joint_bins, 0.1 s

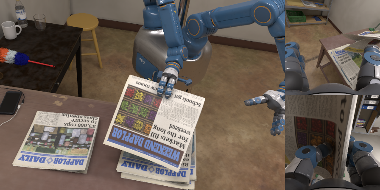R joints -55 66 7 101 -145 58 148, 405 358 1084, 79 56 -25, 20 15 97, 2, tips 0 -10 112, 15 14 117, -15 15 116. L joints 86 27 -16 100 83 86 -34, 171 650 1091, 95 6 -31, 18 -91 36, 115, tips 0 72 116, 15 -71 117, -15 -71 117. Torso joints 256. Camera 1031 900 1833, -50 -53 -68, -78 62 10

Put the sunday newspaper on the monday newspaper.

137 125 127 130 113 119 130 0 128 128 128 128 128 128 128 128 128 128 128 128 128 128 128 128 255 128 128 128 128 128 128 128 128 128 128
